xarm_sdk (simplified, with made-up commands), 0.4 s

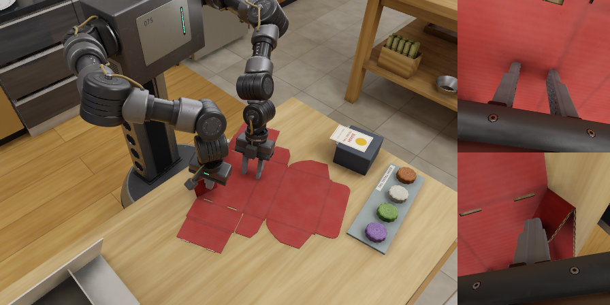R 534 -246 55, -20 10 -98, -93 -32 16, 0. L 580 -105 17, 8 -25 -96, 96 29 0, 35. Base. Camera 1062 -726 938, -47 50 -73, 76 65 -3
right.set_servo_cartesian([534.5, -245.9, 55.4, 170.8, 8.9, -72.3])
right.set_gripper_position(0)
left.set_servo_cartesian([580.1, -105.3, 16.8, 179.8, 15.3, 106.9])
left.set_gripper_position(272)
base.move(0.0, 0.0, 0.0)

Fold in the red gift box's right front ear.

right.set_servo_cartesian([516.4, -238.9, 60.0, 168.6, 10.1, -72.5])
right.set_gripper_position(2)
left.set_servo_cartesian([578.6, -105.7, 4.7, 180.0, 14.9, 106.6])
left.set_gripper_position(277)
base.move(-0.1, 0.0, 0.0)
